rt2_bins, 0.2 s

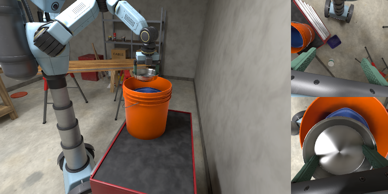R 433 -382 379, 6 19 -98, 95 -31 0, 106. L 290 80 759, 0 0 -100, 0 100 0, 110. Camera 26 -1038 628, 47 76 -45, 86 -52 3

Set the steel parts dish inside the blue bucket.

0 140 135 128 127 129 180 0 128 128 128 128 128 128 0
